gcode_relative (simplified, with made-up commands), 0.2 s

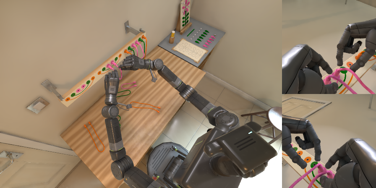R 648 -131 457, 72 64 -27, -1 39 92, 8, tips 15 31 124, 15 63 126, 7 44 68, -10 41 61, -22 40 55. L 649 -74 456, 73 -63 -27, 1 40 -92, 9, tips 15 -30 125, 15 -64 126, 7 -43 69, -10 -41 61, -22 -40 55. Base. Camera 211 189 1100, 32 -35 -88, -77 -64 -2

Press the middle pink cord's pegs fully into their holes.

T1 G91 G1 X9.4 Y-0.3 Z-1.8 A0.0 B0.0 C0.0 S8.0
T1 M100 (middle) 0.0 0.0 2.8
T1 M100 (ring) 0.0 0.3 3.9
T1 M100 (little) 0.5 0.0 1.7
T2 G91 G1 X8.9 Y0.3 Z-2.1 A-0.1 B0.5 C-0.7 S8.7
T2 M100 (index) -0.2 1.1 -0.2
T2 M100 (middle) -0.4 0.0 1.4
T2 M100 (ring) -0.2 0.2 2.5
T2 M100 (little) 0.3 0.4 1.5
